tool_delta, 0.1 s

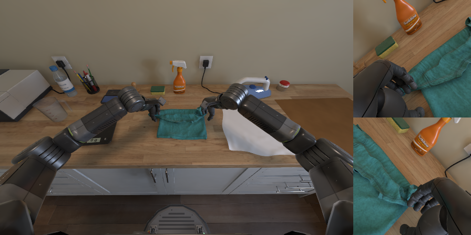R 152 486 453, 0 100 0, -32 0 95, 33, tips 15 23 124, 21 71 125, 4 71 125, -13 71 121, -28 74 110. L -102 490 451, 14 99 -2, -14 0 -99, 33, tips 15 -23 124, 21 -70 125, 4 -70 125, -12 -72 122, -27 -74 109. Base. Head 0 48. Camera 1481, 0 74 67, 100 0 0

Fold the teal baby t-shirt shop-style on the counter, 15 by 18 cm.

R518473512500500513500i500500500m500500500r500501500l500500500 L513524512500493500501t500500500i500500500m500499500r500500500l500500500 B500500500 E499499
